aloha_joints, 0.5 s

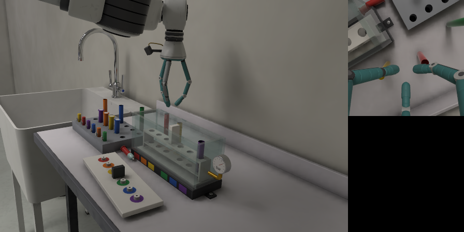R joints 72 43 -72 81 76 -93 20, 658 -320 154, -1 0 -100, 96 27 -1, 27, tips 0 -19 199, 17 10 199, -17 10 199. Torso joints 485. Base. Camera -109 -895 411, 77 56 -30, 60 -80 5
[1.253, 0.752, -1.262, 1.418, 1.325, -1.626, 0.354, 0.15, 0.000, -0.019, 0.199, 0.017, 0.010, 0.199, -0.017, 0.010, 0.199, 0.485, 0.000, 0.000, 0.000]

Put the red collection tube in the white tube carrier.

[1.250, 0.646, -1.308, 1.298, 1.299, -1.564, 0.349, 0.15, 0.000, -0.020, 0.199, 0.017, 0.010, 0.199, -0.017, 0.010, 0.199, 0.484, 0.000, 0.000, 0.000]
